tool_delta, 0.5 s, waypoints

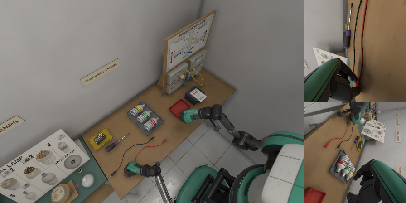R 164 824 433, -25 72 65, -89 10 -45, 20, tips 15 23 124, 15 71 125, 6 43 74, -10 40 66, -21 39 60. L -202 1042 129, -61 67 -42, 65 12 -75, 0, tips 12 -36 124, 16 -58 126, 6 -44 70, -10 -40 62, -21 -40 57. Base. Camera 1053, -3 84 55, 100 4 0

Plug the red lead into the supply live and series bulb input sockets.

R502509505499512509499t500500500i500500500m500500499r500500500l500500500 L477497466503499502500t504486496i503516495m500500495r500499495l500499497 B500500500
